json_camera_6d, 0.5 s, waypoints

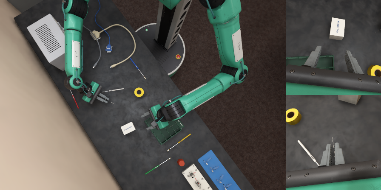R -214 29 925, 62 43 65, -47 87 -13, 8. L 19 143 844, -58 37 72, -41 -90 14, 60. Camera 951, 0 -16 -99
{"right": {"position": [-0.214, 0.029, 0.925], "rotation": [0.624, 0.222, -0.749, -0.469, 0.873, -0.132], "gripper": 0.008}, "left": {"position": [0.019, 0.143, 0.844], "rotation": [-0.704, 0.215, -0.676, -0.407, -0.903, 0.136], "gripper": 0.060}}

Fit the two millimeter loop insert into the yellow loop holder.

{"right": {"position": [-0.214, 0.029, 0.925], "rotation": [0.624, 0.222, -0.749, -0.470, 0.873, -0.133], "gripper": 0.009}, "left": {"position": [0.181, 0.260, 0.843], "rotation": [-0.667, 0.353, -0.656, -0.560, -0.818, 0.130], "gripper": 0.060}}
